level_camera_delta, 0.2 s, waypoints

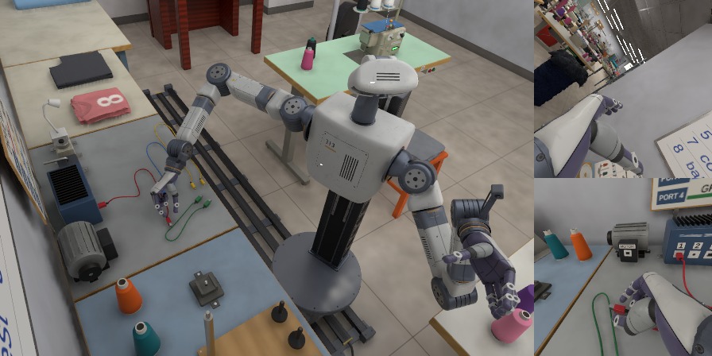R -262 1008 807, 34 73 -59, -87 0 -50, 12, tips 16 28 125, 15 67 126, 6 43 74, -10 40 66, -21 39 59. L 437 584 337, -78 -13 -61, -61 -1 79, 96, tips 15 12 123, 21 -106 124, 4 -106 125, -13 -107 122, -28 -104 102. Base. Camera 1851, 6 71 70, 100 -8 0

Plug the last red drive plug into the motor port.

R492521488500500500499t500499500i500501500m501500499r500500500l500500500 L500500500
